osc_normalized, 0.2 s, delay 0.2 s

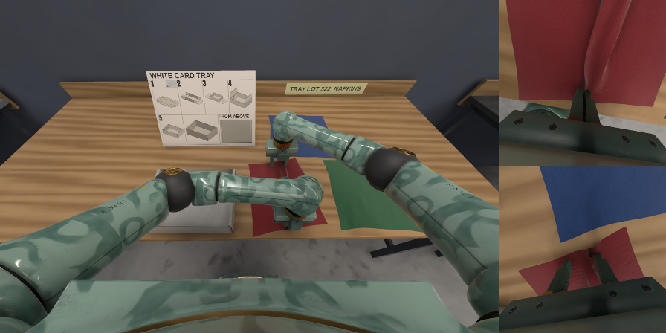R 551 -118 14, 0 -3 -100, -1 -100 3, 43. L 307 -123 13, -1 0 -100, 0 -100 0, 2. Base. Head 0 54. Camera 137 0 570, 58 0 -81, 0 -100 0

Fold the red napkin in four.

[0.003, -0.009, -0.001, -0.007, 0.000, 0.000, 0.32, 0.000, 0.000, 0.000, 0.000, 0.000, 0.000, 0.95, 0.000, 0.000, 0.000, 0.000, 0.000]
